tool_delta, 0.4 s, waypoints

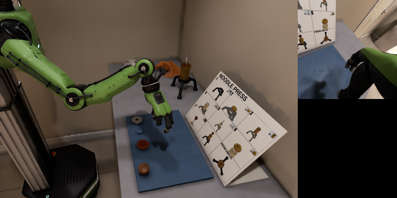R 47 517 569, -7 99 9, 56 11 -82, 60, tips 15 10 124, 23 85 126, 6 85 125, -10 41 66. Base. Camera 701, 0 58 81, 100 0 0

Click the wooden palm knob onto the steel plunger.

R387562568488503552499t500500500i500501500m500500500r500500500 B500500500
